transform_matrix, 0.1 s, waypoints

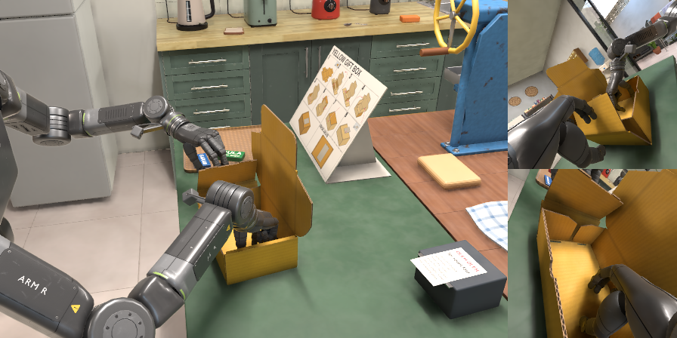R 515 2 17, 0 1 -100, 66 75 1, 48, tips 14 13 124, 24 77 125, 6 76 125, -10 41 61, -21 40 55. L 473 210 110, 32 -46 -83, -48 67 -56, 47, tips 15 -15 124, 23 -78 125, 6 -78 125, -9 -41 65, -21 -39 60. Base. Camera 331 -808 688, 20 85 -49, 97 -25 -3
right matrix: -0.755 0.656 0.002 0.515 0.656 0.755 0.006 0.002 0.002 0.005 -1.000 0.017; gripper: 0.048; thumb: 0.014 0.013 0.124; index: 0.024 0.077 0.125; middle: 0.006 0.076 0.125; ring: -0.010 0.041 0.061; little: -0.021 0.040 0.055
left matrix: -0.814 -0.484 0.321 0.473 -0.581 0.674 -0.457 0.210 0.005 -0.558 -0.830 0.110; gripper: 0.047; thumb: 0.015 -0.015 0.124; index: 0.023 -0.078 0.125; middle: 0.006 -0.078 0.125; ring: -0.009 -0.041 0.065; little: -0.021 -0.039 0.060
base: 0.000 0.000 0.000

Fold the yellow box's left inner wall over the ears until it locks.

right matrix: -0.754 0.657 -0.003 0.513 0.657 0.754 0.009 -0.001 0.008 0.005 -1.000 0.001; gripper: 0.033; thumb: 0.016 0.019 0.124; index: 0.024 0.076 0.125; middle: 0.006 0.076 0.124; ring: -0.011 0.042 0.060; little: -0.021 0.040 0.054
left matrix: -0.857 -0.423 0.295 0.476 -0.515 0.702 -0.492 0.180 0.001 -0.573 -0.819 0.106; gripper: 0.048; index: 0.024 -0.078 0.125; ring: -0.009 -0.041 0.066
